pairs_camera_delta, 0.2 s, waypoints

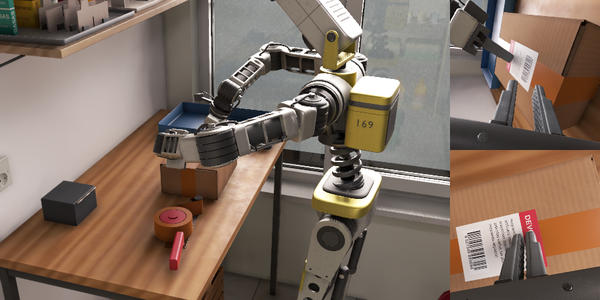R -73 -22 1824, -42 77 48, 25 -41 88, 5. L -113 8 1679, 22 10 97, -13 99 -7, 21. Base. Camera 873, 0 -91 -42

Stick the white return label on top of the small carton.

R: position x=-1 y=-2 z=-3 rotation rx=+0.2 ry=+0.3 rz=-0.6 grip=+3 | L: position x=-11 y=-5 z=-48 rotation rx=+0.0 ry=-0.1 rz=-0.1 grip=+6 | base forward=+0 left=+0 turn_left=+0.0
